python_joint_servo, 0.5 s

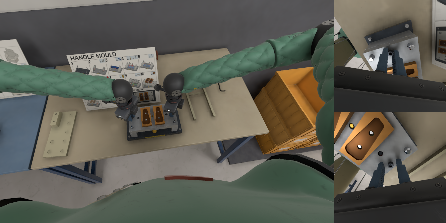R joints 74 41 -109 125 -119 74 -150, 518 -99 959, 0 0 -100, 87 -50 0, 28. L joints 79 40 -115 125 62 -70 151, 519 102 960, 0 1 -100, 85 -52 0, 12. Torso joints 913. Base. Head -9 60. Camera 130 -10 1655, 49 -8 -87, -15 -99 0
right.servo_j([1.285, 0.720, -1.910, 2.185, -2.078, 1.283, -2.617])
right.gripper.move(0.028)
left.servo_j([1.373, 0.698, -2.010, 2.188, 1.085, -1.224, 2.633])
left.gripper.move(0.012)
torso.move(0.913)
base.move(0.000, 0.000, 0.000)
head.move(-0.154, 1.041)

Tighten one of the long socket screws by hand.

right.gripper.move(0.000)
left.servo_j([1.371, 0.697, -2.011, 2.186, 1.082, -1.222, 2.633])
left.gripper.move(0.000)
head.move(-0.153, 1.040)
